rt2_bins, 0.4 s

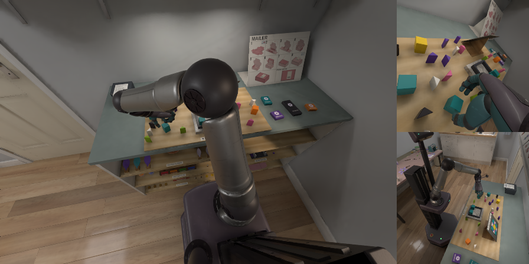R 472 218 894, 0 0 -100, 44 -90 0, 49, tips 15 15 124, 24 79 125, 6 78 125, -10 40 66, -21 39 60. Base. Head -12 54. Camera 13 140 1418, 57 -12 -81, -20 -98 0

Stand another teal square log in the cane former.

0 128 128 118 128 128 128 154 128 132 128 128 124 128 128 124 128 128 128 128 128 128 128 128 128 128 128 128
